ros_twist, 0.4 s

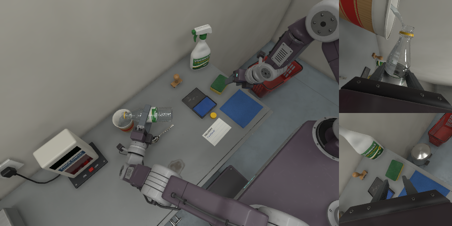R 463 -254 125, 46 -7 -88, -63 -73 -27, 45. L 605 127 154, 55 -84 2, 6 6 100, 58. Camera 241 301 942, 34 -26 -90, -68 -73 -4

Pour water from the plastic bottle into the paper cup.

right_twist: {linear: {x: 0.000, y: 0.000, z: 0.000}, angular: {x: 0.00, y: 0.00, z: 0.00}}
right_gripper: {position: 0.045}
left_twist: {linear: {x: -0.003, y: -0.001, z: -0.025}, angular: {x: 0.18, y: -0.18, z: 0.00}}
left_gripper: {position: 0.048}
